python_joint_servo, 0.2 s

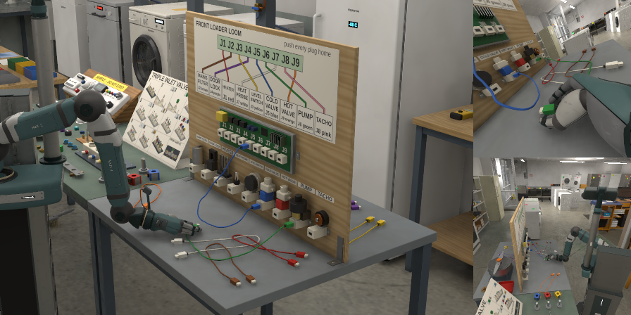R joints -77 62 111 -65 76, 162 612 12, -41 82 -39, 89 45 0, 19, tips 15 23 124, 15 71 126, 6 44 76. Torso joints 668. Base. Camera 2279 348 995, -93 18 -33, 19 98 -1
arm.servo_j([-1.347, 1.082, 1.943, -1.137, 1.319])
arm.gripper.move(0.019)
arm.move_thumb(0.015, 0.023, 0.124)
arm.move_index(0.015, 0.071, 0.126)
arm.move_middle(0.006, 0.044, 0.076)
torso.move(0.668)
base.move(0.000, 0.000, 0.000)

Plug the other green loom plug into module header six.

arm.move_thumb(0.015, 0.024, 0.124)
arm.move_index(0.015, 0.071, 0.125)
arm.move_middle(0.007, 0.044, 0.074)
